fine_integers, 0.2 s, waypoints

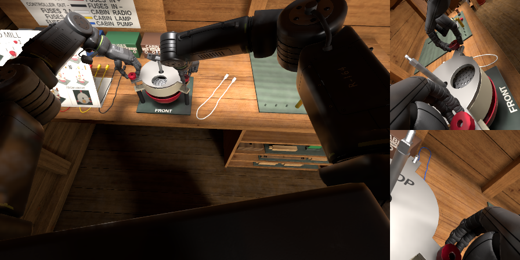R 612 -48 989, 0 1 -100, 87 -49 -1, 22, tips 11 20 105, 20 55 106, 5 55 105, -9 36 47, -19 35 43. L 655 153 991, -2 -3 -100, -12 99 -3, 22, tips 16 -22 104, 20 -58 106, 5 -55 105, -8 -36 47, -18 -35 43. Base. Camera 120 -10 1445, 49 -7 -87, -15 -99 0
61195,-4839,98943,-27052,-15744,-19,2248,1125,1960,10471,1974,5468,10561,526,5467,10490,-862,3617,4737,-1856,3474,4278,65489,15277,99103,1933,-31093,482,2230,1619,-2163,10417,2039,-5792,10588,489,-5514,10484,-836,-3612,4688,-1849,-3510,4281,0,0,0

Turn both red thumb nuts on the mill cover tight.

61190,-4709,98833,-26172,-17377,-7,2425,1175,1814,10469,1990,5540,10561,526,5620,10482,-860,3600,4751,-1822,3476,4312,65488,15220,98977,3846,-31145,-84,2451,1520,-1955,10417,1995,-5844,10589,492,-5610,10494,-846,-3648,4732,-1822,-3514,4286,0,0,0
